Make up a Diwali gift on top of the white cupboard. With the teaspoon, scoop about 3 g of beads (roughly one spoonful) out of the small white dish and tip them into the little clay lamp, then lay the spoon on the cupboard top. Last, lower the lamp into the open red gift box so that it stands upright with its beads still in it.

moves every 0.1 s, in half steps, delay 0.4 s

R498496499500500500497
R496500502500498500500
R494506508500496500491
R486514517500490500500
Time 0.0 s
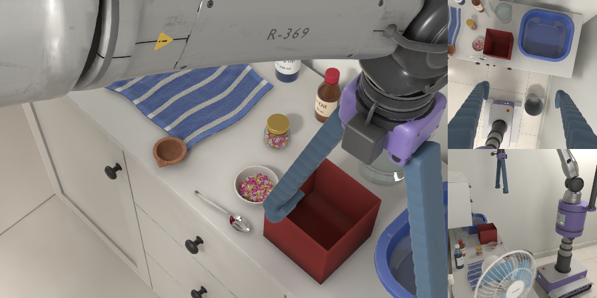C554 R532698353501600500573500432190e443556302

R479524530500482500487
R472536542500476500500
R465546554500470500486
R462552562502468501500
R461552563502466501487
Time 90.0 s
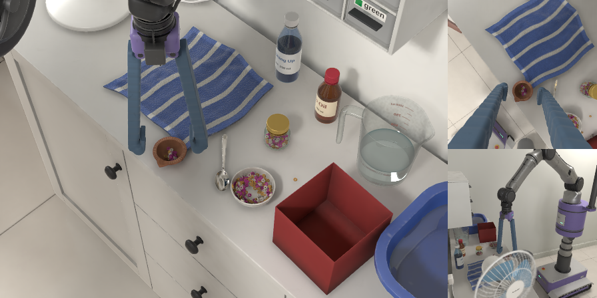C554 R466785461500600500600500502087e431613382

hold
hold
hold
hold
R499496502500500500471
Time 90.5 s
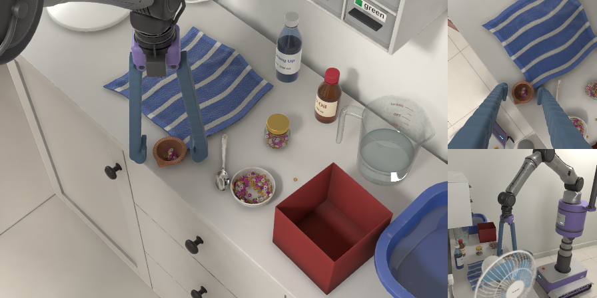C554 R466789460500600500600500502087e432615383

hold
hold
hold
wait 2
R498496499500500500490
hold
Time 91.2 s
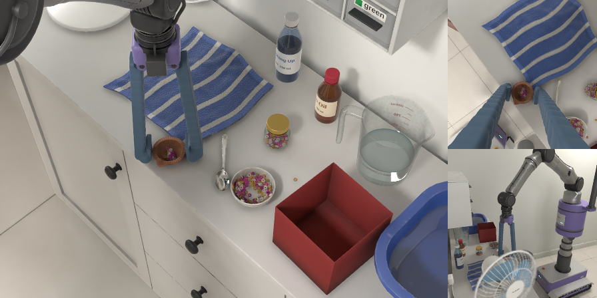C554 R466789461500600500600500502066e432616383

hold
hold
hold
hold
hold
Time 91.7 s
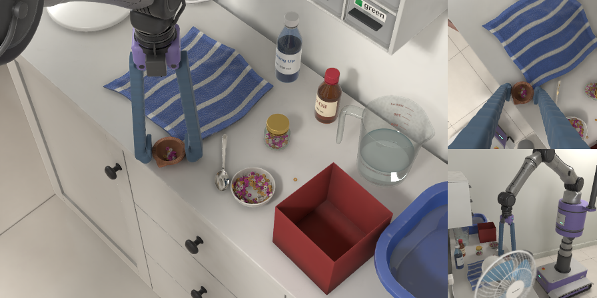C554 R466789461500600500600500502066e432616383

R500488497
R500478497
R504464495
R509450492
R517434485
R522420482
R528412481
R531412476
R539418470
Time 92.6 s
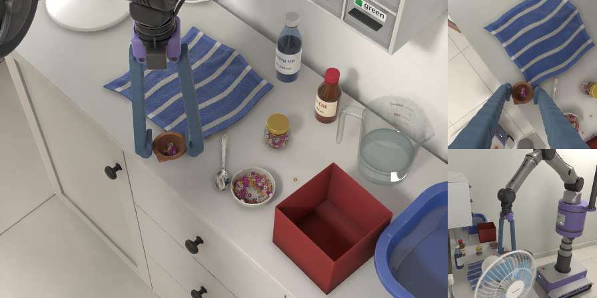C554 R468780460500600500600500502066e432609379

R552424462
R564440454
R572458447
R577476444
R583486440
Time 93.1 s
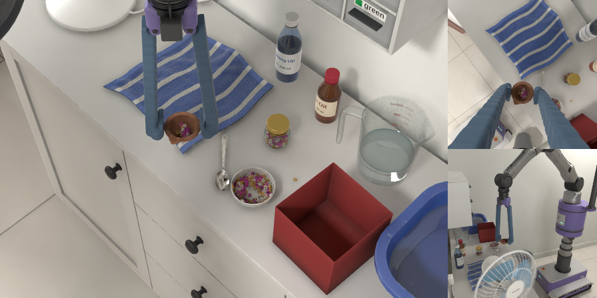C554 R477758453500600501600500502066e435596368

R583492440
R581494442
R577496444
R575496444
R573498446
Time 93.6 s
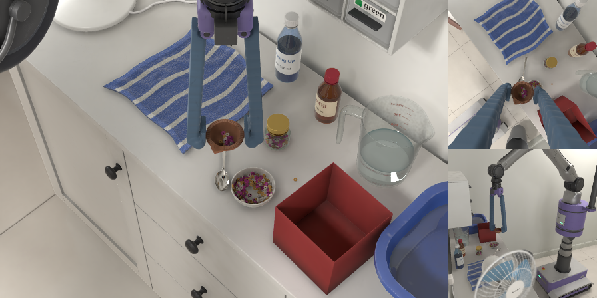C554 R499750438499600501600501502066e447593358

R571498449
R570498450
R567498451
R560498456
R550498463
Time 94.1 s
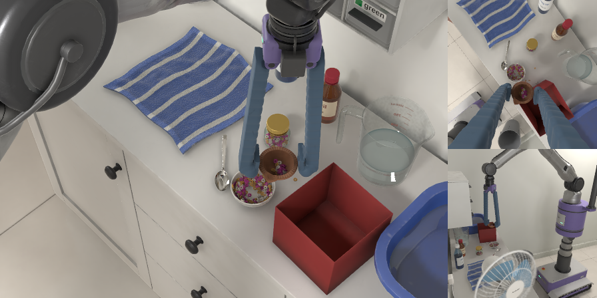C554 R520750423499600500600501502066e458594350

R534498473
R520498485
R509496492
hold
hold
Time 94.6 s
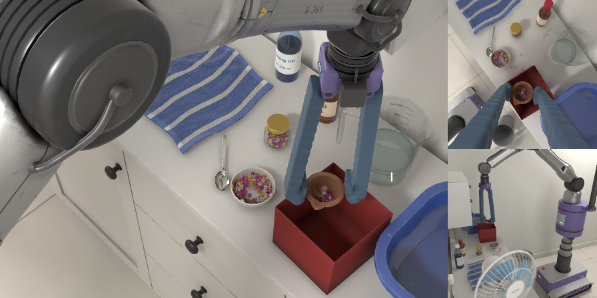C554 R537751411499600500600501502066e466597345

hold
hold
R498500499500502500500
R500506500500506500500
R503514500500512500500
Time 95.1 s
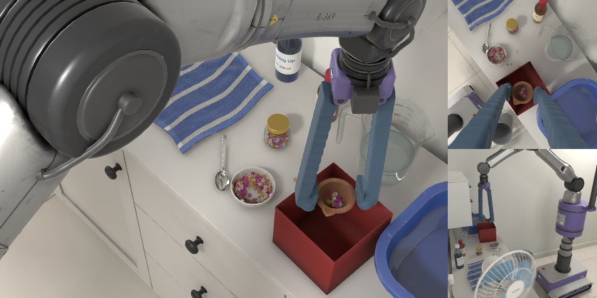C554 R539751410500600500600500502066e467597345

R503522500500514500500
R501534498501510498500
R498546499501506498500
R498552499
R500554500
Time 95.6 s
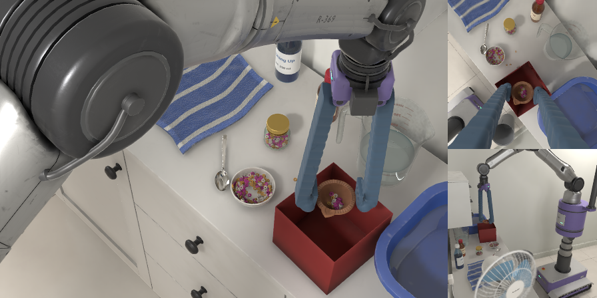C554 R539754410500600499600500496066e468600346

R498552499
R497552498
R498552499
R498552499
R500548500
